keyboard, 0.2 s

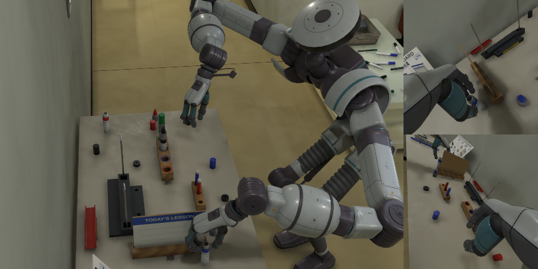R 26 1252 1676, 0 100 -1, -63 -1 -78, 32, tips 21 32 153, 33 84 154, 9 85 154. L 64 1291 1086, -1 100 0, 99 0 12, 33, tips 21 -32 153, 33 -85 154, 9 -84 155. Base. Camera 1384, 2 62 78, 100 -4 0

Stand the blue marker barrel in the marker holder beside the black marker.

L> d1 f8 x6 thumb 0 -6 0 index 0 4 1 middle 0 5 0
